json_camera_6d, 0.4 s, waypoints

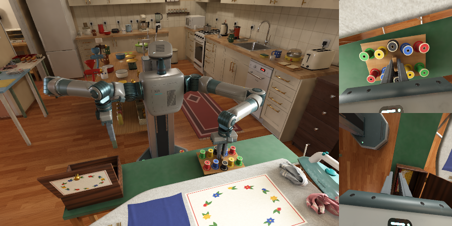R -290 120 937, 4 84 54, 29 50 -81, 20. L 290 248 1048, 3 84 54, -99 11 -11, 13. Base. Camera 1633, -3 -84 -54
{"right": {"position": [-0.290, 0.120, 0.937], "rotation": [0.956, -0.188, 0.224, 0.290, 0.505, -0.813], "gripper": 0.020}, "left": {"position": [0.290, 0.248, 1.048], "rotation": [0.152, 0.530, -0.835, -0.988, 0.107, -0.112], "gripper": 0.013}, "base": [0.000, 0.000, 0.000]}

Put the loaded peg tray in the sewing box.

{"right": {"position": [-0.290, 0.120, 0.937], "rotation": [0.956, -0.188, 0.224, 0.290, 0.505, -0.813], "gripper": 0.020}, "left": {"position": [0.241, 0.148, 1.011], "rotation": [0.218, 0.521, -0.825, -0.975, 0.144, -0.167], "gripper": 0.000}, "base": [0.000, 0.000, 0.000]}
